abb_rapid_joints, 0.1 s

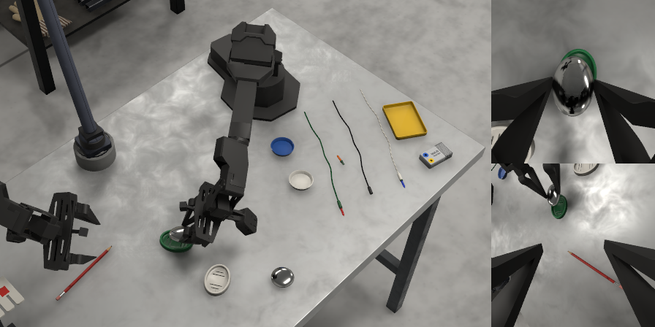R joints 35 -5 111 34 55 155, 331 -167 1031, 3 58 -81, 71 -58 -39, 66. L joints 44 35 77 33 69 81, 352 40 902, -32 -39 -86, -75 66 -2, 44. Camera 1209 -443 2373, -50 38 -78, 59 81 2
T_ROB_R: MoveAbsJ [34.8,-4.6,111.1,34.0,55.0,154.6], vmax, fine, tool0;
T_ROB_R: g_MoveTo 66.0;
T_ROB_L: MoveAbsJ [44.5,35.0,76.8,32.7,68.6,80.8], vmax, fine, tool0;
T_ROB_L: g_MoveTo 44.0;

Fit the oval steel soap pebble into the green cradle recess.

T_ROB_L: MoveAbsJ [44.7,35.5,77.5,32.7,67.9,80.0], vmax, fine, tool0;
T_ROB_L: g_MoveTo 39.2;
